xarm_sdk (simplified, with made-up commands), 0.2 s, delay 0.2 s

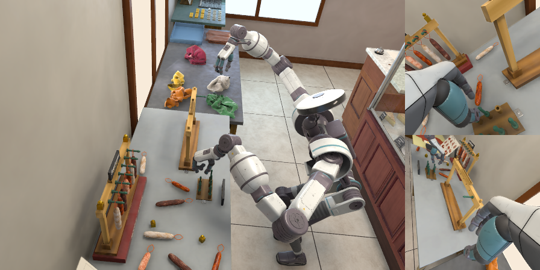R 657 -454 345, 0 0 -100, 70 72 0, 37, tips 22 29 153, 30 87 155, 6 86 154. L 738 267 139, 1 -1 -100, -100 0 -1, 13, tips 21 -35 153, 23 -82 155, 9 -55 93. Base. Camera 758 1468 1332, 0 -78 -62, -100 -6 8
right.set_servo_cartesian([656.7, -453.9, 345.0, -180.0, -0.1, 135.9])
right.set_gripper_position(263)
right.move_thumb(21.6, 29.3, 153.4)
right.move_index(30.4, 86.9, 155.1)
right.move_middle(5.6, 86.2, 154.2)
left.set_servo_cartesian([737.8, 267.4, 138.8, -179.6, -0.3, -90.2])
left.set_gripper_position(93)
left.move_thumb(21.4, -34.7, 153.1)
left.move_index(23.2, -81.8, 155.2)
left.move_middle(8.6, -54.6, 92.8)
base.move(0.0, 0.0, 0.0)

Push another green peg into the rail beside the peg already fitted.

right.set_servo_cartesian([657.0, -454.2, 344.6, -179.9, -0.1, 135.9])
right.move_thumb(21.8, 29.4, 153.4)
right.move_index(30.3, 86.9, 155.1)
right.move_middle(5.7, 86.2, 154.2)
left.set_servo_cartesian([738.3, 269.6, 130.3, -179.8, 0.0, -89.8])
left.move_thumb(21.8, -34.1, 153.1)
left.move_index(22.9, -81.7, 154.6)
left.move_middle(8.6, -54.8, 92.3)
